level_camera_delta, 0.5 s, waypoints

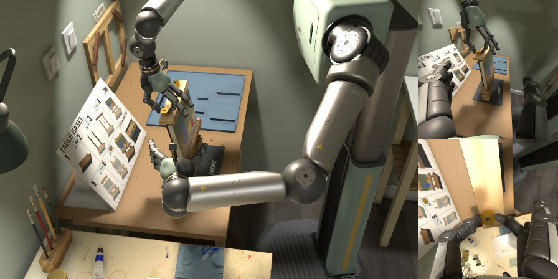R -169 915 1201, 19 98 -2, 95 -18 -26, 22, tips 0 -21 144, 23 85 142, 0 19 146, -23 78 145. L -112 893 984, -5 15 99, 100 1 5, 126, tips 0 76 145, 23 -74 147, 0 -74 147, -23 -74 147. Base. Camera 1249, -2 66 75, 100 3 0

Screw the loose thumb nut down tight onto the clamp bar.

R499500500522620497485t500519492i500500500m500468485r500500499 L500500500500500500500 B500500500
